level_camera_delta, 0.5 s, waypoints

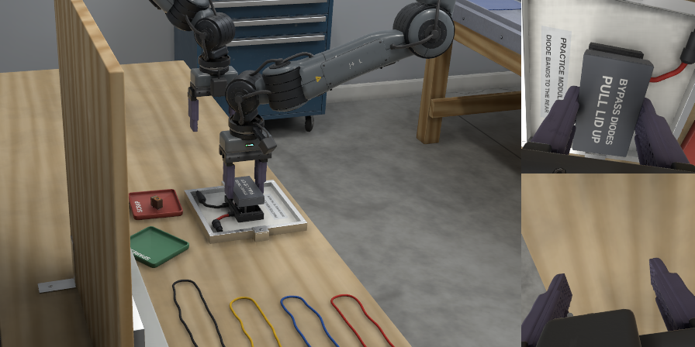R -79 706 1725, 0 100 0, -94 0 -33, 80. L -6 761 1512, 0 100 0, -95 0 -32, 53. Base. Camera 818, 2 43 90, 100 -4 0

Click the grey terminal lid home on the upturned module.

R500500500500500500500 L499519499500500500490 B500500500
